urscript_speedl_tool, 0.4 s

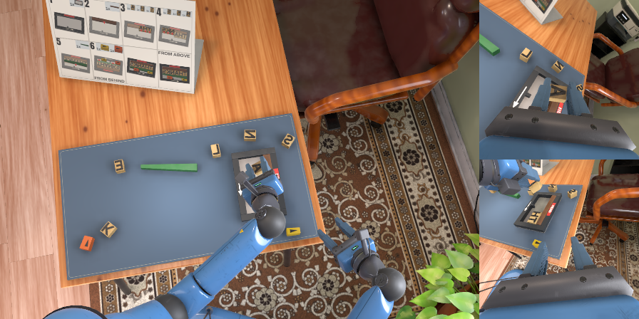R 243 1360 264, -46 57 68, 83 0 56, 46. L 51 1345 433, -10 58 81, 86 -35 36, 33. Base. Camera 2211, 0 95 32, 100 0 0

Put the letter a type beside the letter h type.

speedl(in_tool([0.000, 0.000, 0.000, 0.00, 0.00, 0.00]), a=5) # right
rq_move(130) # right
speedl(in_tool([-0.098, -0.016, -0.020, 0.00, 0.14, 0.90]), a=5) # left
rq_move(176) # left
set_base([0.000, 0.000, 0.000])
